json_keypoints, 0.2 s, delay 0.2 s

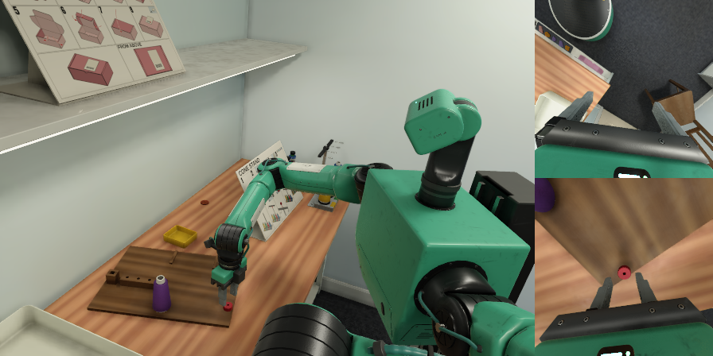R 473 -202 59, 0 0 -100, -60 -80 0, 43. L 433 489 427, 0 0 -100, 0 100 0, 110. Base. Camera 491 679 881, -11 -89 -43, -99 8 8
{"right": {"points": [472.6, -202.4, 178.5, 491.3, -176.8, 58.6, 453.8, -227.1, 58.4]}, "left": {"points": [433.2, 489.2, 546.6, 433.0, 554.0, 426.5, 433.0, 424.0, 426.6]}, "base": [0.0, 0.0, 0.000]}

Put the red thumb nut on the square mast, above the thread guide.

{"right": {"points": [471.9, -203.4, 171.1, 490.9, -177.5, 51.3, 453.2, -227.6, 50.9]}, "left": {"points": [433.4, 489.1, 546.5, 433.1, 554.1, 426.5, 433.1, 424.1, 426.5]}, "base": [0.1, 0.1, 0.000]}
